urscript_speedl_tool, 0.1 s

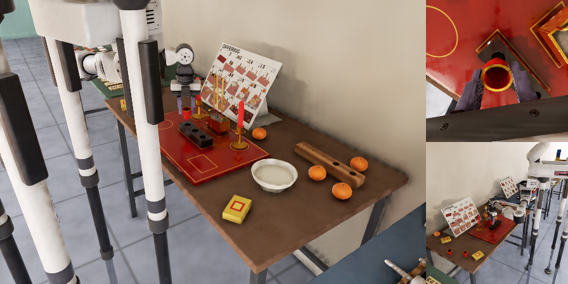R -100 527 1155, 0 100 1, 100 0 6, 38. Base. Camera 631, 0 50 87, 100 -1 0

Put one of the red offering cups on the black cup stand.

speedl(in_tool([-0.009, 0.004, 0.022, 0.00, 0.00, 0.00]), a=5)
rq_move(255)
set_base([0.000, 0.000, 0.00])
